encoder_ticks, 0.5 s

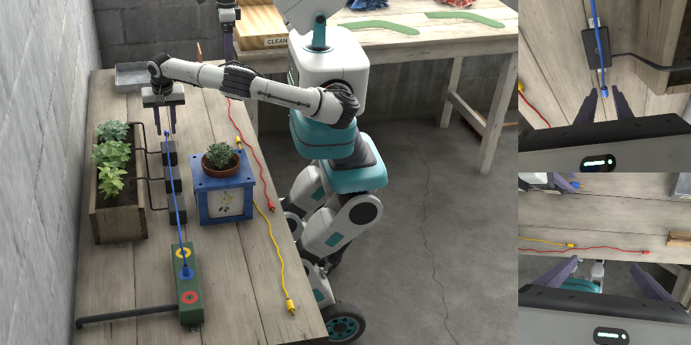R joints 145 38 -106 106 -44 98 -115, 340 -154 247, 0 0 -100, 0 -100 0, 128. L joints 112 6 -117 62 -52 72 142, 557 -5 58, 2 -19 -98, 100 8 0, 35. Torso joints 279. Base. Camera 453 1663 1084, -10 -80 -59, -99 12 1
3697,2477,841,3251,1546,3160,739,128,3322,2112,719,2752,1453,2866,3658,35,279,0,0,2048

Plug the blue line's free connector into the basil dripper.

3697,2477,841,3251,1546,3160,739,128,3310,2108,713,2756,1446,2850,3663,0,279,0,0,2048
